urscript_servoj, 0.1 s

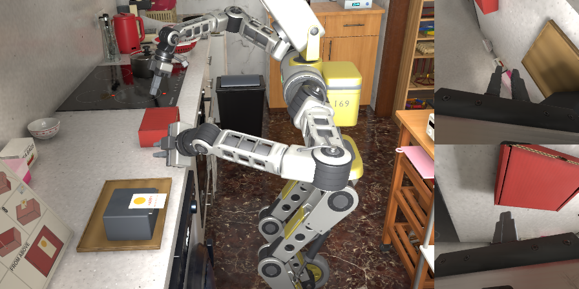R joints 118 31 -114 82 -70 62 14, 577 -124 137, 35 22 -91, -53 85 0, 0. L joints 117 98 -113 120 -69 33 34, 458 323 137, 74 -52 -43, 0 64 -77, 18. Torso joints 369. Base. Camera 174 1309 684, 11 -88 -47, -99 -10 -5
servoj([2.0677, 0.5374, -1.9951, 1.4236, -1.2303, 1.0802, 0.2483]) # right
rq_move(255) # right
servoj([2.0431, 1.7174, -1.9793, 2.0869, -1.2094, 0.5757, 0.5871]) # left
rq_move(213) # left
set_torso([0.369])
set_base([0.000, 0.000, 0.0000])

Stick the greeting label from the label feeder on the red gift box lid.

servoj([2.0680, 0.5371, -1.9959, 1.4244, -1.2317, 1.0792, 0.2498]) # right
rq_move(254) # right
servoj([2.1704, 1.8477, -2.0853, 1.9526, -0.9100, 0.7279, 0.3534]) # left
set_base([0.000, 0.000, 0.0001])
